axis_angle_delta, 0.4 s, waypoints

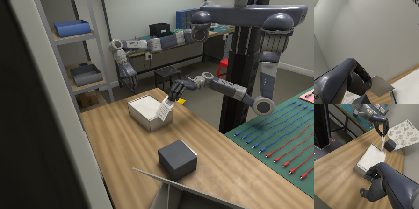R 513 -374 151, -8 -17 -98, 4 98 -17, 29, tips 15 25 124, 21 69 125, 4 70 125, -13 69 122, -28 70 109. L 513 -47 175, 82 -9 -56, -56 6 -83, 0, tips 16 -34 123, 20 -46 124, 5 -47 125, -13 -47 122, -28 -49 109. Base. Camera 1056 512 637, -53 -65 -54, -74 67 -7

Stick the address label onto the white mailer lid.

right position: 2.1 1.6 -0.6; rotation: -0.11 -0.83 0.54 0.6; gripper: 2.6; thumb: 0.0 0.1 0.0; index: 0.0 -0.2 0.0; middle: 0.0 -0.3 0.0; ring: 0.0 0.0 0.0; little: 0.0 -0.1 0.0
left position: 1.3 -5.6 1.8; rotation: 0.27 0.34 0.90 0.3; thumb: 0.1 -0.8 -0.2; index: 0.0 0.5 -0.2; middle: 0.0 0.2 -0.1; ring: 0.0 0.0 0.0; little: 0.0 0.0 0.0
base: 0.0 0.0 0.0
